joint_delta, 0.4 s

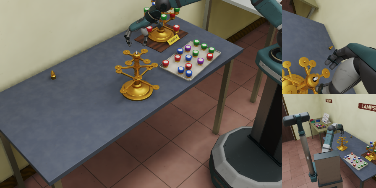R joints 34 38 74 30 2, 646 -381 295, 3 0 -100, 81 -58 2, 49, tips 15 15 124, 24 79 126, 6 79 125. Torso joints 630. Base. Camera 1348 880 1240, -37 -65 -66, -87 50 0

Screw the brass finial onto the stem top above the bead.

R499502498500500501t500500500i500501500m500500500 B534501520
